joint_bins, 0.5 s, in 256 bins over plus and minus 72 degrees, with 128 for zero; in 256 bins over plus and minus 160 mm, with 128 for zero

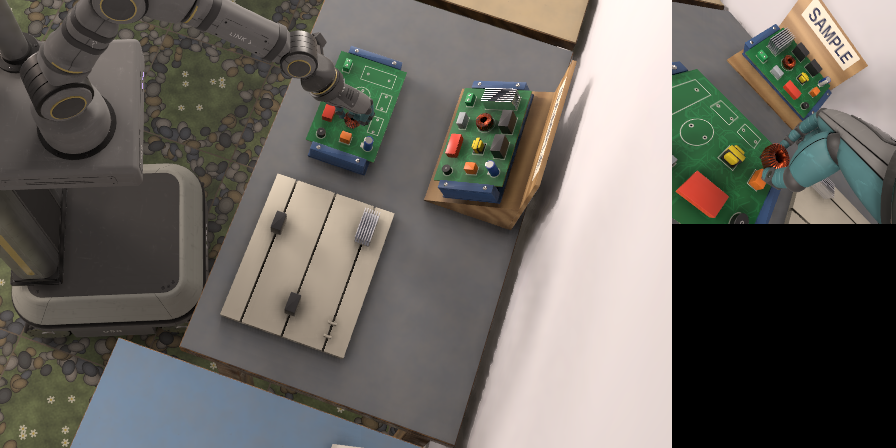R joints -24 29 -30 98 -2 22 26, 584 -27 94, 0 0 -100, 92 -38 0, 17, tips 13 19 104, 12 59 105, 5 38 53. Torso joints 497. Base. Camera 437 -818 1687, 6 34 -94, 100 -6 4

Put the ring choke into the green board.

117 144 126 116 128 130 144 6 128 128 128 128 128 128 128 128 128 128 128 128 128
